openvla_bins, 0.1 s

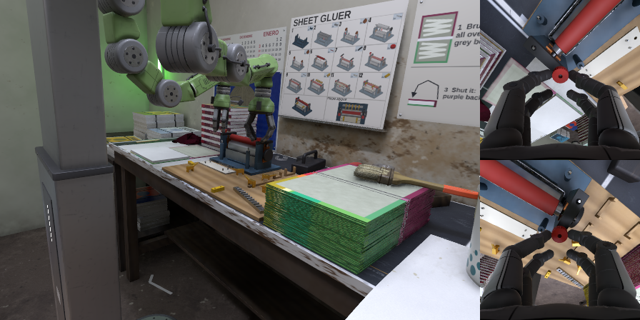R 71 -83 1092, -7 98 20, 95 13 -28, 24, tips 18 -20 147, 18 20 147, -18 19 147, -18 -19 147. L -87 -136 1273, -10 96 25, -9 25 -97, 23, tips 18 19 147, 18 -19 147, -18 -20 146, -18 20 146. Base. Camera 1185, 5 -97 -25

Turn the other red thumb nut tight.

128 128 128 128 137 130 11 128 130 127 128 126 127 128 127 127 128 130 127 128 128 129 127 137 130 12 128 128 128 128 128 128 128 129 128 128 127 128 128 128 128
